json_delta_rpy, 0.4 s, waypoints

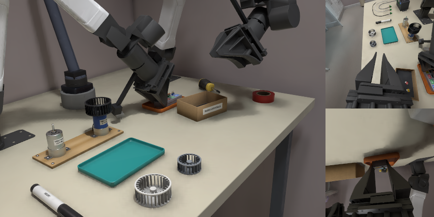R 228 100 18, 5 70 -71, -100 5 -1, 34. L 419 75 183, -2 -88 -48, -92 21 -34, 17. Camera 772 -553 325, -59 72 -36, 78 62 -4

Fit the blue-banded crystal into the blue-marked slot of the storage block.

{"right": {"rotation": {"roll": -0.3, "pitch": 0.1, "yaw": 0.1}, "grip": 0.65}, "left": {"position": {"x": 0.1, "y": -0.1, "z": 0.0}, "rotation": {"roll": -0.2, "pitch": 0.1, "yaw": -0.6}, "grip": 0.22}}
